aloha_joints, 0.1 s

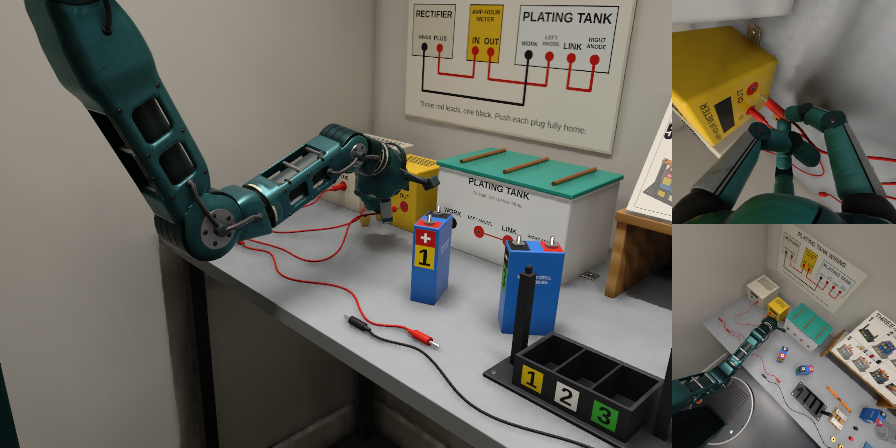R joints 1 17 92 9 -40 -162, 648 47 60, 49 33 -81, -87 27 -42, 17, tips 0 30 105, 9 5 149, -9 5 150. Torso joints 627. Base. Camera -183 -644 437, 67 66 -35, 70 -71 0
[0.022, 0.298, 1.601, 0.150, -0.692, -2.833, 0.11, 0.000, 0.030, 0.105, 0.009, 0.005, 0.149, -0.009, 0.005, 0.150, 0.627, 0.000, 0.000, 0.000]

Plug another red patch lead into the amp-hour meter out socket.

[0.027, 0.300, 1.589, 0.166, -0.677, -2.843, 0.09, 0.000, 0.030, 0.106, -0.006, -0.004, 0.139, 0.007, -0.004, 0.139, 0.627, 0.000, 0.000, 0.000]
